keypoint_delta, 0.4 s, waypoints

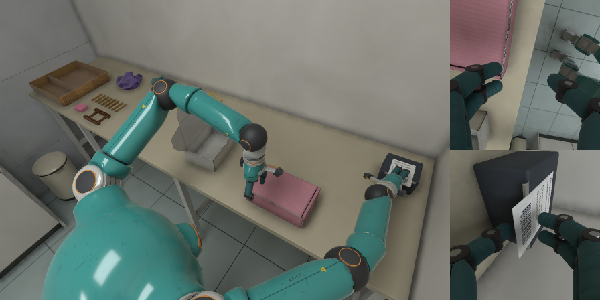R 557 776 551, 69 46 56, 27 -88 39, 29, tips 0 -23 146, 12 22 147, -12 23 146. L 34 671 476, 1 100 4, -44 4 -90, 52, tips 0 35 146, 12 -34 147, -12 -34 147. Base. Camera 855, -7 71 70, 100 10 0

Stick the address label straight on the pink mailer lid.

R501499500502489505495513494t500508500i500492500m500494500 L500501500499499495503499503t500500500i500499500m500500500 B500499500
